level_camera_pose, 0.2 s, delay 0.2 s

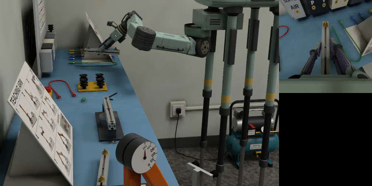R -203 471 2203, -71 68 16, 22 0 98, 25. Base. Camera 1452, 0 32 95, 100 -1 0
R449618801429568516522500598025 B500500500

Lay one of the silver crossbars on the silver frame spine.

R449617801429568516522500598013
